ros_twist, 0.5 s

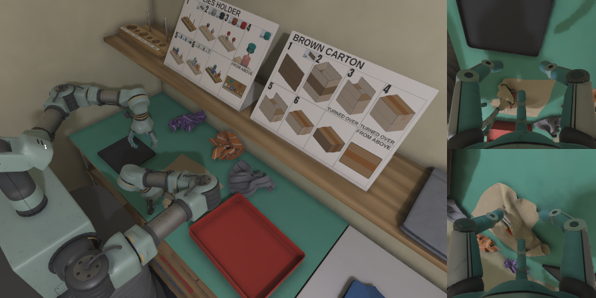R 411 23 47, 47 -9 -88, -27 93 -24, 69, tips 0 -42 147, 37 21 147, -37 21 147. L 498 277 120, 0 0 -100, 76 65 0, 70, tips 0 42 147, 37 -21 147, -37 -21 146. Base. Camera 47 -579 1043, 53 46 -71, 70 -71 6

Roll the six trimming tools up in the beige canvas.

right_twist: {linear: {x: 0.004, y: -0.001, z: -0.012}, angular: {x: 0.00, y: 0.00, z: 0.00}}
right_gripper: {position: 0.069}
right_thumb: {thumb_x: 0.000, thumb_y: 0.000, thumb_z: 0.000}
right_index: {index_x: 0.000, index_y: 0.000, index_z: 0.000}
right_middle: {middle_x: 0.000, middle_y: 0.000, middle_z: 0.000}
left_twist: {linear: {x: 0.000, y: 0.000, z: 0.000}, angular: {x: 0.00, y: 0.00, z: 0.00}}
left_gripper: {position: 0.070}
left_thumb: {thumb_x: 0.000, thumb_y: 0.000, thumb_z: 0.000}
left_index: {index_x: 0.000, index_y: 0.000, index_z: 0.000}
left_middle: {middle_x: 0.000, middle_y: 0.000, middle_z: 0.000}
cmd_vel: {linear: {x: 0.000, y: 0.000}, angular: {z: 0.000}}
